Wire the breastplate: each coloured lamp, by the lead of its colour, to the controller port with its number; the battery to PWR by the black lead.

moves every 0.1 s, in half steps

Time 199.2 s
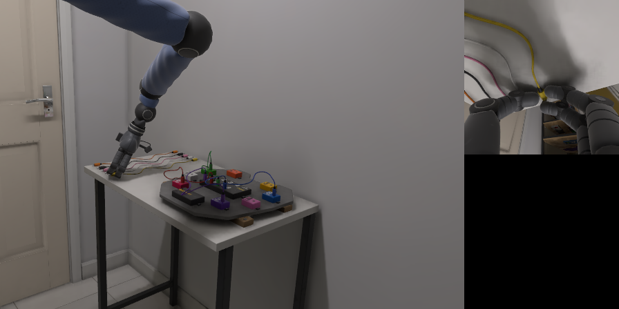C515 R396626615456589490520499402004t500485659i515514658m485508660e471496534

Rt500508496i500496499m500498497
Rt500506497
hold
Rm500499500
hold
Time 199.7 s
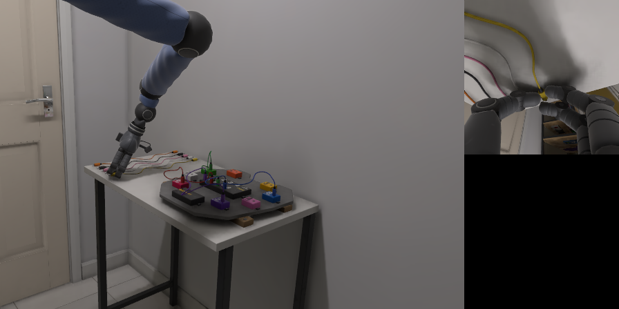C515 R396626615456589490520499402001t500487658i515514658m485506657e471496534

hold
R495492495503500497500
R489482488508500492500
R475480476518500483500i500495499
R464486464530500473500t500502499m500501501
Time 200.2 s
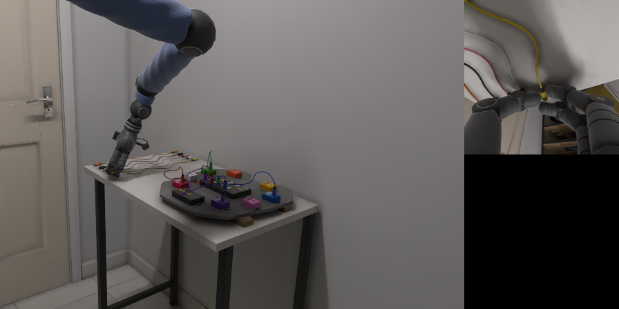C515 R395624613462592496520504402000t500488658i515515660m485506658e474495531

R456492460535500468500i500495498m500502501
R457494462536500466500
R460506467536500464500
R465520468536502464500e490526501
R473532476534502464500i500495498e480538509
